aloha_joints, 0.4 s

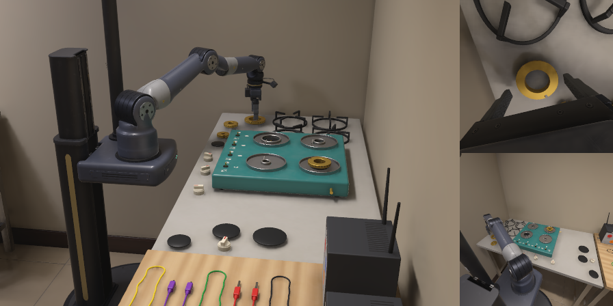R joints -59 78 19 0 83 48, 416 583 886, 1 0 -100, 18 -98 0, 109. Torso joints 522. Base. Camera 650 -1717 1650, -14 91 -38, 99 15 0
[-1.023, 1.366, 0.326, -0.004, 1.445, 0.842, 0.99, 0.522, 0.000, 0.000, 0.000]

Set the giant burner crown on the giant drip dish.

[-1.021, 1.374, 0.324, -0.004, 1.439, 0.840, 0.99, 0.522, 0.000, 0.000, 0.000]
